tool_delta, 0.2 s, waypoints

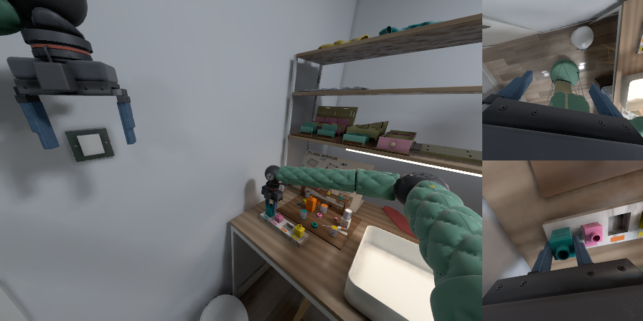R 164 560 735, 0 100 -1, 62 -1 -78, 38. L -268 67 284, 0 100 0, 96 0 27, 110. Base. Camera 630, 0 35 93, 100 0 0

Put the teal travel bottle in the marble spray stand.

R500500504500500500494 L499500500500500500500 B500500500
